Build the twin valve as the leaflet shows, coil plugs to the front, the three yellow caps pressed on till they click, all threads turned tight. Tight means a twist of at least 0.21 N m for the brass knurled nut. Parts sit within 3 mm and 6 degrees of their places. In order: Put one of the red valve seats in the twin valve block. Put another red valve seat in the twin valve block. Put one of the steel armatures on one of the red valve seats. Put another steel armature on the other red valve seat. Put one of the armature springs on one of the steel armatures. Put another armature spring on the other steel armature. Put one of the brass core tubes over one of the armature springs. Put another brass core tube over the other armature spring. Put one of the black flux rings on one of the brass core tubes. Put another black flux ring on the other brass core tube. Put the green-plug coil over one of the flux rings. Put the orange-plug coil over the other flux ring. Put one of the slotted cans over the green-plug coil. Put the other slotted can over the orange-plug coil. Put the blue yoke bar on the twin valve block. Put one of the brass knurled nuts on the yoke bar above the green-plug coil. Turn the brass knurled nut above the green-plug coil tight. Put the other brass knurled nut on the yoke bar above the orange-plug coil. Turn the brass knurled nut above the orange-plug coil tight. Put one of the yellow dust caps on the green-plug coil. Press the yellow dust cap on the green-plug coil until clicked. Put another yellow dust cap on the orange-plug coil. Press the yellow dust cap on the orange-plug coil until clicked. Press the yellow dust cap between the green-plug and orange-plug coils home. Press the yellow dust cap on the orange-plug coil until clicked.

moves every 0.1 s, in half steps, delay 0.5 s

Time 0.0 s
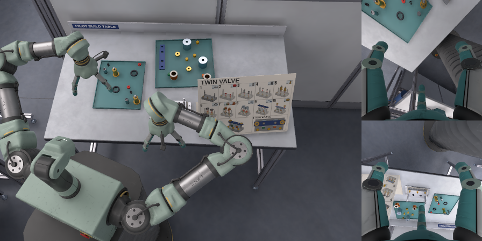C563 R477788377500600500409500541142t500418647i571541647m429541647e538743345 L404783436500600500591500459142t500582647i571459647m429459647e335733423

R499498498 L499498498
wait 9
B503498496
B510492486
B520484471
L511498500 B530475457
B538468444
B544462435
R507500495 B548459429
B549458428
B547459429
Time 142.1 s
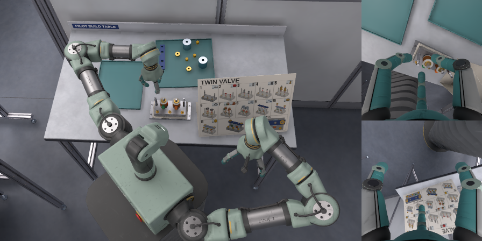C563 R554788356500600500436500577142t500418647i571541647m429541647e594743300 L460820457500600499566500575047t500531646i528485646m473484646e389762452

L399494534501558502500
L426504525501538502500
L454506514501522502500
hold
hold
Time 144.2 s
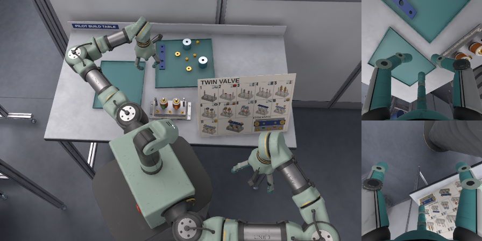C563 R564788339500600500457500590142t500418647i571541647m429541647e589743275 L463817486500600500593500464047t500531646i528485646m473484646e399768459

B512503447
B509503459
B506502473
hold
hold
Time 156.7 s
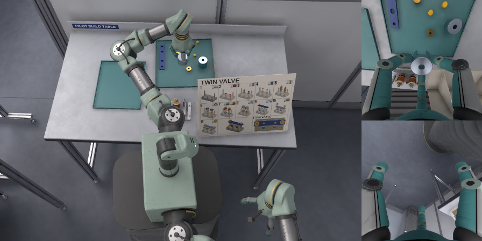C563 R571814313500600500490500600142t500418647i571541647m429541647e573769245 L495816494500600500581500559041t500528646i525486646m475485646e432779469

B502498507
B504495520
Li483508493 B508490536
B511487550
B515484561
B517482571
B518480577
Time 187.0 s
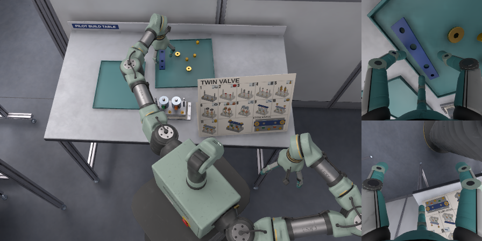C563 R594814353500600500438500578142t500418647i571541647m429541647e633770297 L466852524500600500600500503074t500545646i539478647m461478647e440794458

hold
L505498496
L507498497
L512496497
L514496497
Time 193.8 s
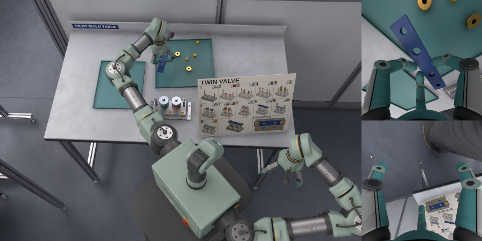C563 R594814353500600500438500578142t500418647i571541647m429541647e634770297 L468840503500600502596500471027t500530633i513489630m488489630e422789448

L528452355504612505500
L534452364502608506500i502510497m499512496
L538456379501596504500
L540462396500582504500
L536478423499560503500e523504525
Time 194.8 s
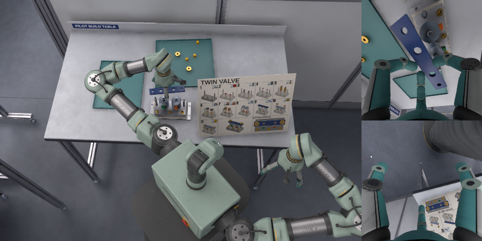C563 R594814353500600500438500578142t500418647i571541647m429541647e633769297 L476825454500600506507506400027t500532632i514490630m487491630e409784435

hold
hold
hold
L499508498499498496500
L499518498498496494500
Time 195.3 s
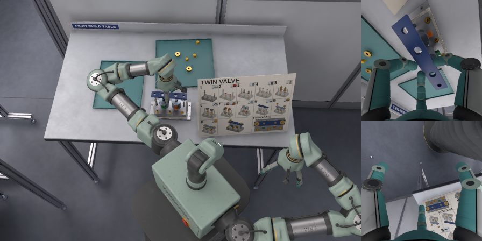C563 R594814354500600500438500578142t500418647i571541647m429541647e633770297 L478827450500600506496506400028t500532632i515490630m487491630e411785437

L497522497
L499518496
L499512496499498498500
L501510497
L499514496
L499518496t500486492i501509498m499510497
L499524496
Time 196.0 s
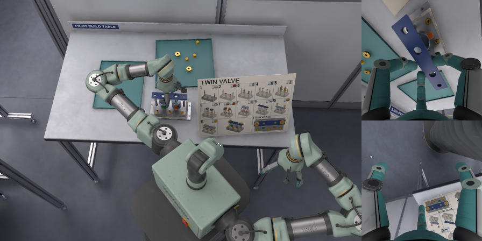C563 R594814354500600500438500578142t500418647i571541647m429541647e633770297 L479829450502600505497505400028t500532632i515490630m487491630e410785436

L499524496
L500518496
L499510496t500487495i492505493m507506493
hold
hold
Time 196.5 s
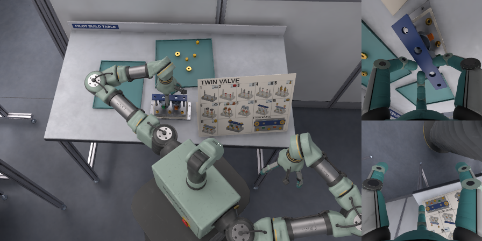C563 R594814354500600500438500578142t500418647i571541647m429541647e633770297 L478833450503600505498505400028t500532632i515490630m487491630e408786434

Li496507496m506508494
L501496497
Lt500488495i498502500
hold
L500488500
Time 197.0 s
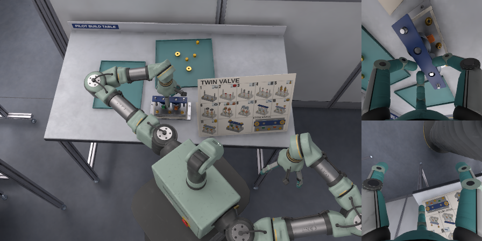C563 R594814354500600500438500578142t500418647i571541647m429541647e633770297 L478836450503600505498505400026t500531632i512489629m489489629e408786434

L500480500
L500468500
L500462500
L499462498
L499468498
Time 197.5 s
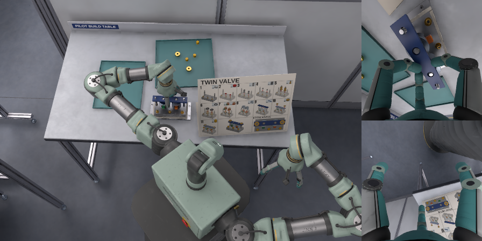C563 R594814353500600500438500578142t500418647i571541647m429541647e633770297 L479836449503600505498505400020t500529633i508496626m490487629e408786434

L499476496t500489494m505511494
hold
hold
hold
hold
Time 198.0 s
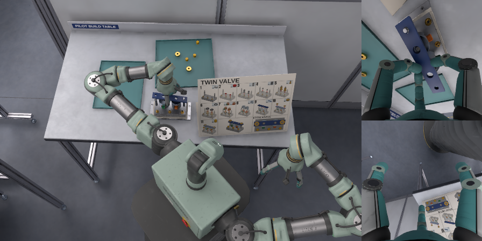C563 R594814354500600500438500578142t500418647i571541647m429541647e633770297 L479832450503600505498505400019t500528633i508496626m491486629e409785435

hold
L497496497503496492500
L494494496506494483500
L491494495508492477500
L491492495507492475500e461518451
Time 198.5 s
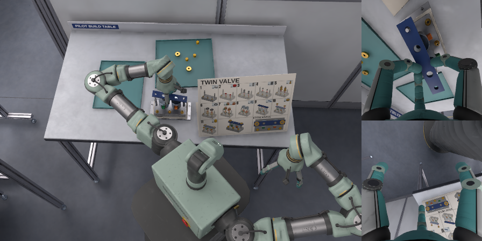C563 R594814353500600500438500578142t500418647i571541647m429541647e633770297 L478830450503600505498505400019t500528633i508496626m492487629e409785435

hold
hold
hold
hold
hold
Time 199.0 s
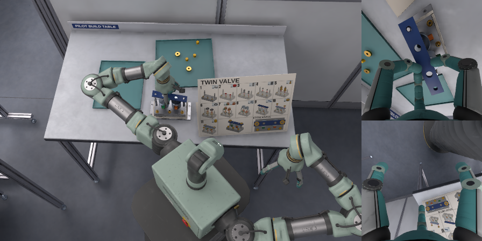C563 R594814353500600500438500578142t500418647i571541647m429541647e633770297 L478830449512599508501508400018t500528633i508496626m494487628e404786429

hold
L499492496498496494500
L499490496493496488500
L497490497491494484500
L497490497490494485500
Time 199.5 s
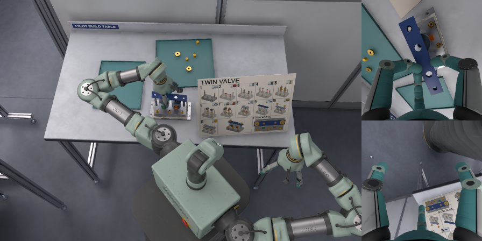C563 R594814354500600500438500578142t500418647i571541647m429541647e633770297 L478829449516598509503509400018t500528633i508496626m494487628e402787427

hold
hold
L499494496499498496500
L500498496499500498500t500491498i494503499m506507498
L500498496m507505498
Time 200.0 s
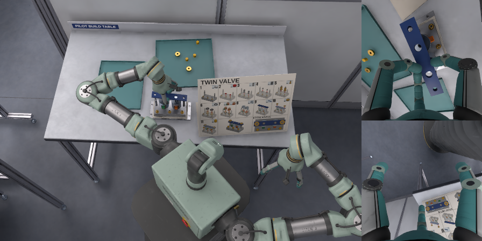C563 R594814353500600500438500578142t500418647i571541647m429541647e633770297 L478829449522597506505505400018t500528633i508496626m494487628e400788424

Lt500499505i502497507m498499506
Lt500500506i500497506m500499505
Lt500499505i499498505m501500504
Lt500496501i497501501m503502501
Lt500495500i496502500m503502500
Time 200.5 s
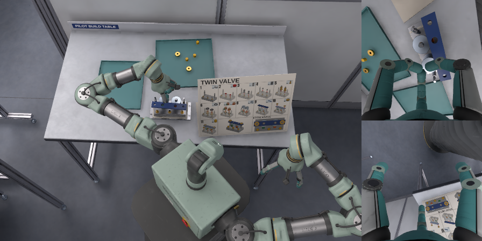C563 R594814353500600500438500578142t500418647i571541647m429541647e633770297 L478828449524597504507503400002t500513627i507498627m494497627e400789423

Lt500495500
L499492496t500505500i506496499m492495499
L497478497500498500500t500515501i514491499m485491499
L495466498498488501500t500520501i519489500m479487500
L490460497492464501500t500518501i517490502
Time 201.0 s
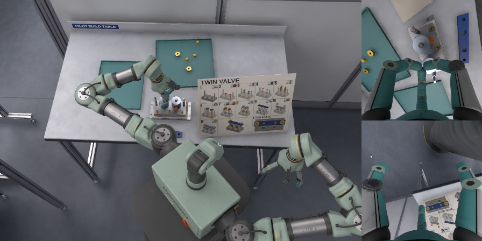C563 R594814353500600500438500578142t500418647i571541647m429541647e633770297 L478828449524597504507503400001t500510633i507496633m494497633e400789423

L486464497484438502500i511494501m490494501
L482468499480416504500e507500512
L478472498476402505500e507502512
L478476498476394505500e507504512
L478480498476390505500e506500509
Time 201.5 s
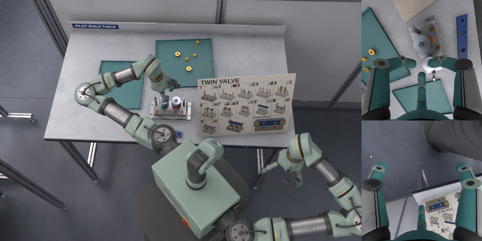C563 R594814353500600500438500578142t500418647i571541647m429541647e633770297 L477825449524597504511502401040t500528634i524487634m476486633e400788423

L478482498479388506500e506496509
L478484498479388506500e506498509
L478486498481388507500e506502510
L478486498483388507500e508500510
L478488498483388507500e508502510
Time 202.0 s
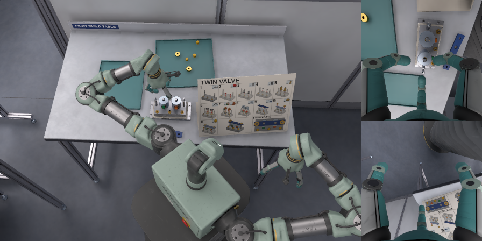C563 R594814354500600500438500578142t500418647i571541647m429541647e633769297 L473820449519598503565490425050t500533634i529484634m472484634e401788425

L478488498486388508500e506500509
L478488498486388508500e506500509
L478488498488388507500e505500507
L478490498488386509500e498494501
L475490497490386508500e498482494
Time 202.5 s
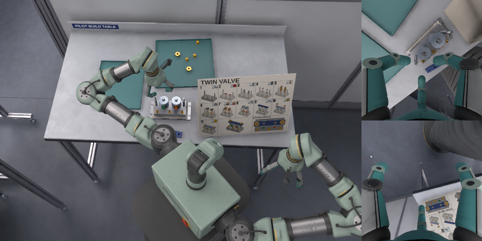C563 R594814353500600500438500578142t500418647i571541647m429541647e633770297 L469818449513599502597487482050t500533634i529484634m472484634e401788425

L473490498493386509500e494476490
L471490499495390509500e491470484
L471492499495396509500
L471496499497410508500e491476482
L475500497498428505500e490480480
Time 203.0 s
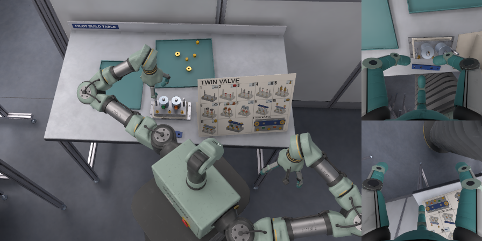C563 R594814353500600500438500578142t500418647i571541647m429541647e633770297 L465817450507600501581494558050t500533634i529484634m472484634e402788426

L480504497500448504500e491488484
hold
hold
hold
hold
